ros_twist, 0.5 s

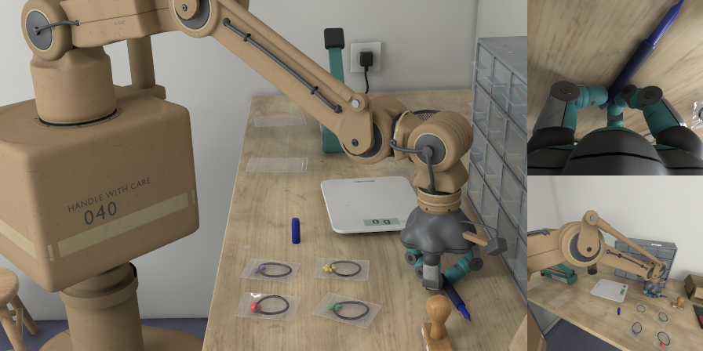R 768 163 7, 3 1 -100, -59 -81 -2, 8, tips 0 -22 109, 9 5 109, -9 5 109. Camera 1262 -609 560, -69 61 -39, 68 73 -5

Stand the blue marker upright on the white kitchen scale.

twist: {linear: {x: 0.001, y: 0.000, z: 0.044}, angular: {x: 0.00, y: 0.00, z: 0.00}}
gripper: {position: 0.000}
thumb: {thumb_x: 0.000, thumb_y: 0.000, thumb_z: 0.000}
index: {index_x: 0.000, index_y: 0.000, index_z: 0.000}
middle: {middle_x: 0.000, middle_y: 0.000, middle_z: 0.000}
